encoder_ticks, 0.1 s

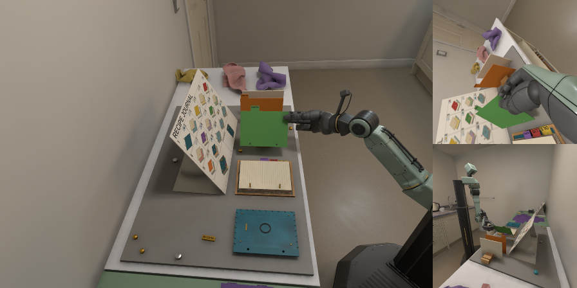R joints 80 2 120 4 -57 117, 227 -593 153, 71 -71 -5, -57 -53 -62, 0, tips 20 49 148, 31 64 149, 8 64 149, -13 45 71. Torso joints 617. Base. Camera 875 8 817, -36 -65 -67, -83 55 -8
2956,2073,3414,2094,1401,3383,0,20,49,148,31,64,149,8,64,149,-13,45,71,617,0,0,2048

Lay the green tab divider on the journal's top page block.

2940,2063,3441,2128,1322,3448,0,22,70,140,29,53,145,7,56,145,-13,45,71,617,0,0,2048
